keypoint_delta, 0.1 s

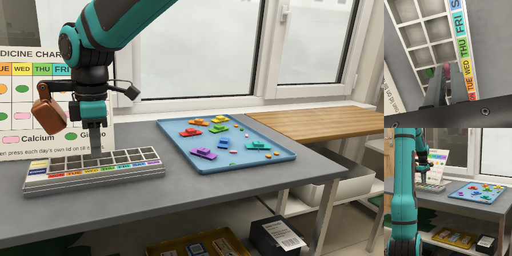R -199 264 556, 1 100 1, 38 0 -93, 9. Camera 331, 2 34 94, 100 -5 0

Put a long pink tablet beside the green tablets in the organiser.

R487516495500499496496499504
